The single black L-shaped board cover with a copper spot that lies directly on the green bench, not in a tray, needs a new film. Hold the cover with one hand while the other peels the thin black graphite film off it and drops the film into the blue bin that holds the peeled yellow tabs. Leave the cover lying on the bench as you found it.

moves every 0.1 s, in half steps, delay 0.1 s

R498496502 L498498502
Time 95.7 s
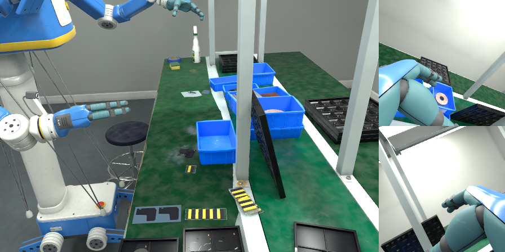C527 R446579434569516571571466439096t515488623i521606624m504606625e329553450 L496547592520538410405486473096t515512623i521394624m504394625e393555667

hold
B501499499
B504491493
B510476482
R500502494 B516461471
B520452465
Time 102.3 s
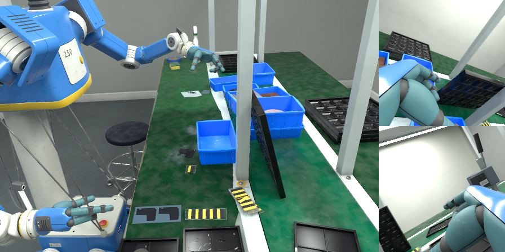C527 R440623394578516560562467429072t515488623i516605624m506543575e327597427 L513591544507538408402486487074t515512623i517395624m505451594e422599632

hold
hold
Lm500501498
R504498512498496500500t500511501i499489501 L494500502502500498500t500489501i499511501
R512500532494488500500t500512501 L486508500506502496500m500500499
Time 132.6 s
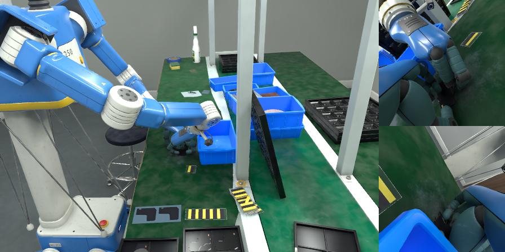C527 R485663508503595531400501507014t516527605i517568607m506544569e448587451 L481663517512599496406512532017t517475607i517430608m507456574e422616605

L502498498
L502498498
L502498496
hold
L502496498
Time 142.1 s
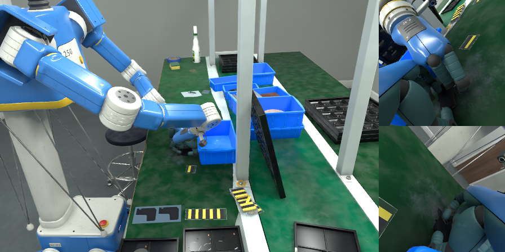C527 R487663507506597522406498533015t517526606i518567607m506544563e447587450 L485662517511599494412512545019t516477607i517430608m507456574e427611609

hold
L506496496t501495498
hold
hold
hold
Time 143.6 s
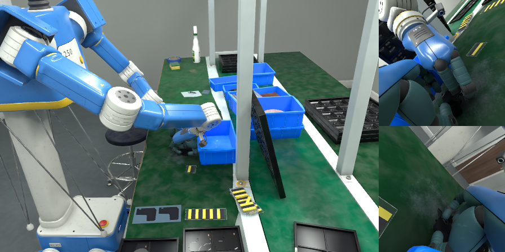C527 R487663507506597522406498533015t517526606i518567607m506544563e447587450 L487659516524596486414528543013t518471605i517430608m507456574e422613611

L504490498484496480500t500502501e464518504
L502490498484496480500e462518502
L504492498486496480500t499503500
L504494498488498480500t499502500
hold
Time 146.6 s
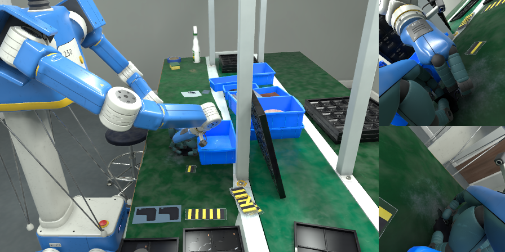C527 R487663507506597522406498533015t517526606i518567607m506544563e447587450 L486661516518597485412523541000t518462607i519448608m507456574e423613610

L502492498t501497497i501504497
L506486498t501494495i502508495m500500497e512492500
L506480496t501490493i502511493e514490500
L506478496m500500497e514492500
L506478496500500498500m500500497e508496500
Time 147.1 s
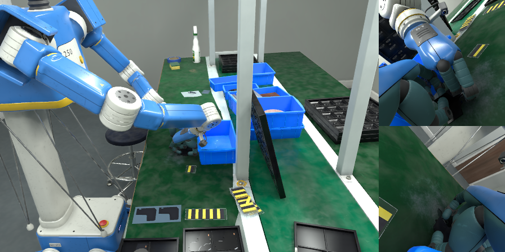C527 R487663507506597522406498533015t517526606i518567607m506544563e447587450 L487659516518597485412523541000t518460606i521450607m507456571e424612611

L508474498500498496500m500500497e506496502
L510472502500498494500t502490494m500500497
L510470506500500492500m500500497
L508470510500500490500m500500497
L506468518500500488500
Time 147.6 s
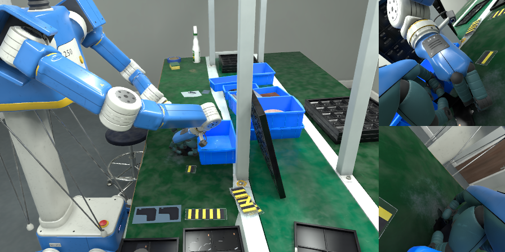C527 R487663507506597522406498533015t517526606i518567607m506544563e447587450 L489653516523596485413527541000t517460606i520450608m507456567e426611611

L504468524500500488500m500500497
L504464528500500488500
L502462530498500490500
L500462528498500492500m500499499
L500466524498500494500
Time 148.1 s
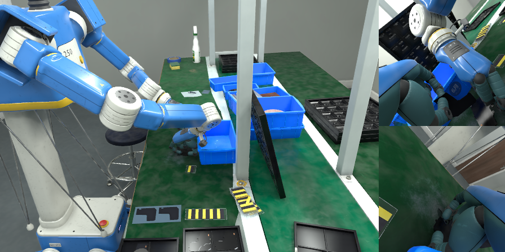C527 R487663507506597522406498533015t517526606i518567607m506544563e447587450 L490644522531594485416535541000t517460606i520450608m507456564e424609617

L502472516498500496500
hold
hold
hold
R496508500t500507498i501492498 L500494500500502498500
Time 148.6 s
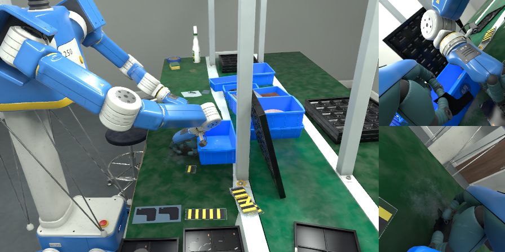C527 R487663507506597522406498533015t517526606i518567607m506544563e447587450 L490640525534593484416537540000t517460606i520450608m507455563e422608621

R494504500t500502499i500497499 L502488500500504498500e510488510
R494502502t500499500i500501500 L504482502498506498500
R492500502t500496501i500503500 L504480500498508500500
R488492504t500494500i500505500 L504478500498510500500
R486486504500502500500t499495500 L506476500500510498500
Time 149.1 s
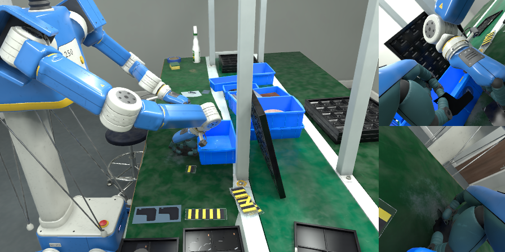C527 R486663507505597522406498533018t517524606i518569607m506544563e447587449 L491637525534592481419538544000t517460606i520450608m507455563e424605623

R488480504500516500500i499503500m500500501 L510474498500512498500
R490480504500532500500i499502500m500499505 L512474496498512498500
R490480504500542500500m500498507 L516474494498514498500
R490482506500544500500i500501501m500499507 L518476490498514498500
R490484508500544500500m500500506 L522476488498514498500
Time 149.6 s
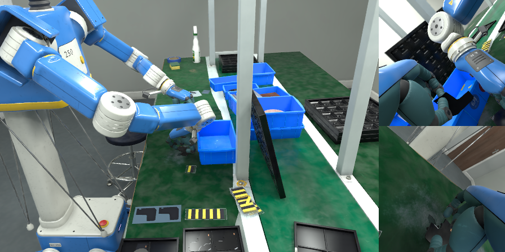C527 R484659508510598520414498551023t516520606i517573607m506543568e444587442 L494632524533592477424540551000t517460606i520450608m507455563e428600626

R492486510500544500500m500501504 L524478488498514498500
R492488512500544500500m500501503 L528478486498514498500
R494490512500544500500 L530480484498516498500
R494492512500544500500m500500501 L530482482498516498500
R496494512500544500500 L530484482498514498500t503490494
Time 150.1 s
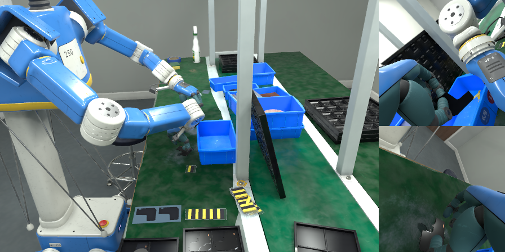C527 R483657511516598514441499581024t516520606i517573608m506544574e438588431 L502627520531591471432542560000t517460606i520450608m507455563e437591625

R494496514500544500500 L530486482498514498500
R494498514500544500500 L532488480498516498500
R496498512500544500500 L534492480498516498500
R498498512500544500500 L534494478498516498500
R498500514500544500500 L532496478498514498500
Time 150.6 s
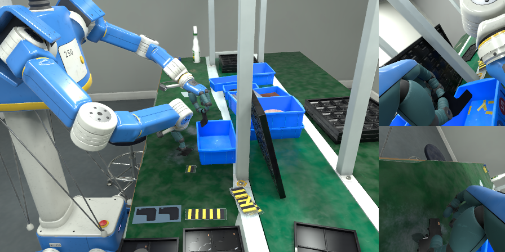C527 R483657513520598507470499595024t516520606i517573608m506544574e434588427 L509625516529590467440544567000t518460606i520450608m507455563e444585623

R498502512500544500500 L532496480498514498500
R498504512500544500500e482518498 L530500482498514498500
R498506510500544500500 L528500484498512498500
R496508512500544502500 L524502484498512498500
R498508510500544500500e468548512 L520502486498510498500
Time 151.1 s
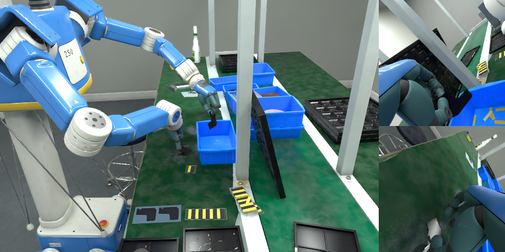C527 R483658516521598500505499600024t516520606i517573608m506544574e431591425 L517625511526589463448546572000t518460606i520450608m507455563e452576618

R498508508498544500500e452568524 L518502488500510498500
R498510506498544500500e438582534 L516504490500508500500
R500508504498538500500e440574540 L516502492500508500500
R500506502500528500500e450558536 L512502496498506500500
L506498498
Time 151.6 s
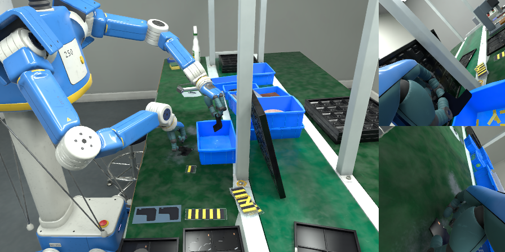C527 R483661517518598492538500592024t516520606i517573608m506544574e419606431 L521627508524589460454547576000t518460606i520450608m507455563e458567612

R498500500500506498500 L500500500
hold
hold
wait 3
R498498502 L494496500
hold
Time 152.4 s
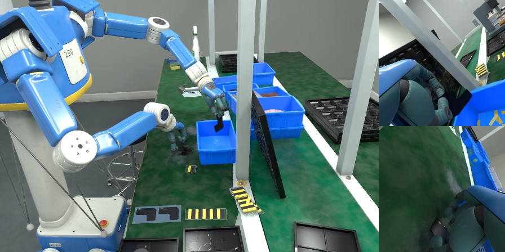C527 R483661517519598492542500591024t516520606i517573608m506544574e415610433 L522627508524588459455547576000t518460606i520450608m507455563e459564611

hold
L498496500
Lt504489494
hold
R500500500 L498506498502500500500
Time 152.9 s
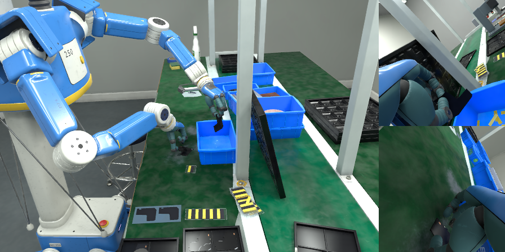C527 R482661517519598492542500591024t516520606i517573608m506544574e415610433 L522627508524588459455547576000t518460606i520450608m507455563e459565611

R500506500e494510510 L498524496504500502500
R498510500t500501500i500498499e488516514 L500548494508500504500
R498512500t500503500i500496499m500500498e484518516 L504570494512500506500
R498510500t500501500i500499499m500499500e486514516 L504580492514500506500
R498506500t501504499i501496499m500500499e486514516 L504588492516500508500
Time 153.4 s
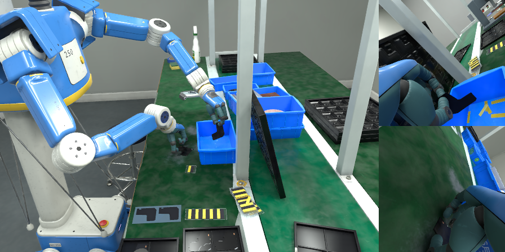C527 R483663518519598492542500591021t516521606i517571607m506544573e413612435 L522637507521591464454541578000t518460606i520449608m507455563e461566606

R496506498t501507499i501493499m500500497e490512512 L502576494514500506500
Rt501510498i501490498m500500497e496508508 L500556498510500506500
Rt501509498i501491498m500500497 L496538504508500504500
R498504500t501509498i501492498m500500497 L492528510510500506500
R498504498498498500500t501509498m500500497 L490526516514500508500t501495498i500505497
